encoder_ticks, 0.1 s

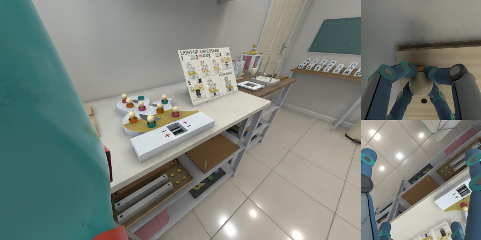R joints 99 16 -53 88 98 -109 5, 351 48 383, 0 0 -100, 0 100 0, 126, tips 0 -73 123, 72 0 123, 0 72 123, -72 0 123. L joints -50 48 54 56 -112 74 -37, -149 810 43, -3 11 -99, 78 63 4, 13, tips 0 13 121, 13 0 121, 0 -14 121, -14 0 121. Torso joints 527. Base. Head 52 34. Camera 131 70 319, 51 65 -57, 78 -62 0
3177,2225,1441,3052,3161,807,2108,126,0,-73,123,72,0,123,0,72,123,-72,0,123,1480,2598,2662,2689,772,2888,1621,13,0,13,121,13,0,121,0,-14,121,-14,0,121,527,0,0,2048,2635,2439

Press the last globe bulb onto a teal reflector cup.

3177,2225,1440,3052,3161,807,2107,126,0,-73,123,72,0,123,0,72,123,-72,0,123,1444,2600,2687,2746,783,2922,1653,0,0,-11,105,-19,0,95,0,19,95,20,0,94,527,0,0,2048,2633,2437
